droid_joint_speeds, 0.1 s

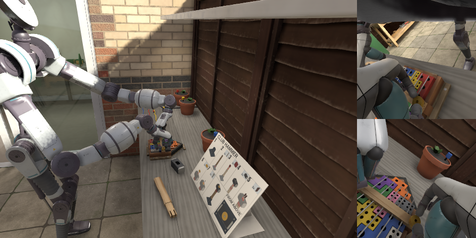R joints 32 18 -31 94 11 -72 29, 713 -92 828, 1 1 -100, 100 7 1, 7, tips 23 38 133, 27 76 135, 9 56 79. L joints 58 15 -44 53 77 -96 -101, 719 84 828, 0 0 -100, 56 83 0, 7, tips 25 -38 133, 26 -76 136, 9 -55 79. Torso joints 561. Base. Camera 570 -1225 1571, 19 89 -42, 98 -20 2

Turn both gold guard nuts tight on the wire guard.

[0.00, -0.02, 0.01, -0.01, -0.06, -0.02, 0.05, 1.00, 0.000, 0.000, 0.000, 0.000, 0.000, 0.000, 0.000, 0.000, 0.000, 0.03, -0.02, -0.03, -0.06, 0.01, -0.06, -0.13, 1.00, 0.000, 0.000, 0.000, 0.000, 0.000, 0.000, 0.000, 0.000, 0.000, 0.000, 0.000, 0.000, 0.00]
